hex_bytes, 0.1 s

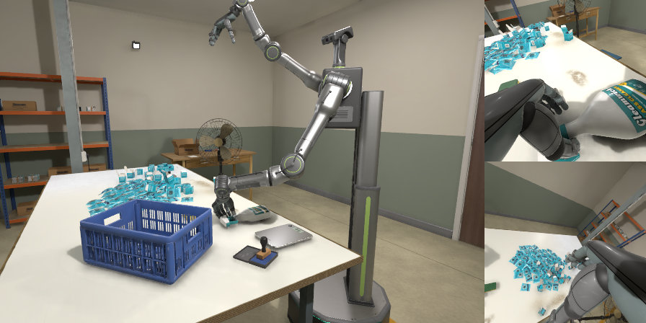R -115 -424 1669, 0 100 0, -97 0 25, 114, tips 18 -13 147, 25 124 148, 5 125 149, -15 125 145, -33 123 122. L -57 514 1338, 35 92 14, 49 -6 -87, 62, tips 18 -15 148, 25 -96 149, 5 -96 149, -15 -97 145, -33 -99 130. Camera 1310, 0 17 99, 100 0 0

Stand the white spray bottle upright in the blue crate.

8008008008008008000008008008008008008008008008008008008008008008008027FC807800800800757800800800800800800800800800800800800800800800
